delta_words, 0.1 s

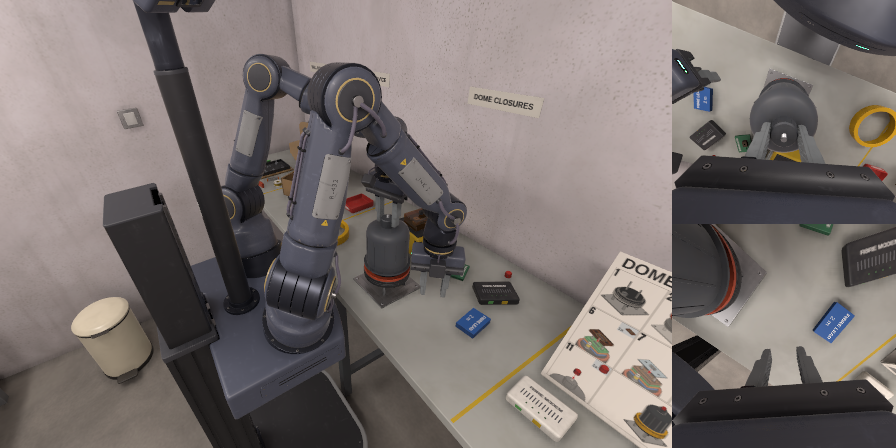R 196 571 573, 0 100 0, 97 0 -24, 35. L 106 460 726, 0 100 0, -71 0 70, 37. Base. Camera 1548, -4 54 84, 100 7 0

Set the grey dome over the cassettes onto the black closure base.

R right 0 L down 8 tipaway 0 close 10 B500500500
